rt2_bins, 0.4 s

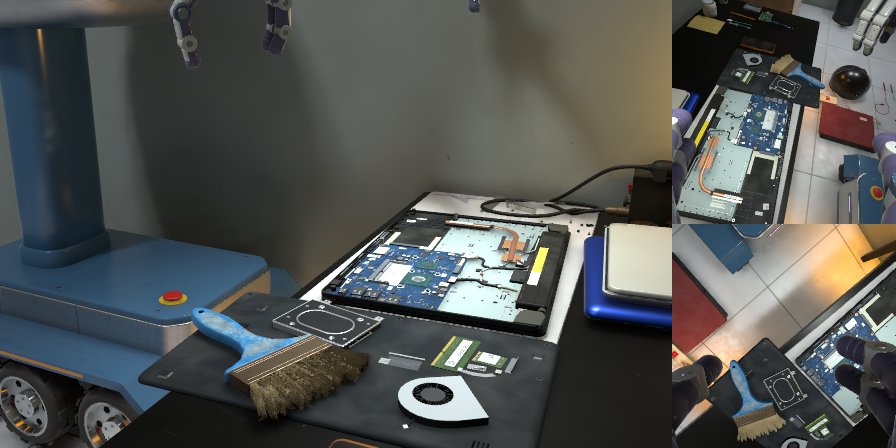R 479 -249 301, -4 17 -98, 60 79 11, 82, tips 0 -54 146, 12 45 145, -12 45 145. L 613 52 364, 9 -82 -57, -98 -18 11, 126, tips 0 75 145, 12 -74 147, -12 -74 147. Camera 936 -958 349, -40 86 -31, 91 42 -1

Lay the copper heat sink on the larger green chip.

0 187 181 135 144 166 33 152 128 137 122 128 115 118 128 115 118 128 128 128 128 128 128 0 128 128 128 128 128 128 128 128 128
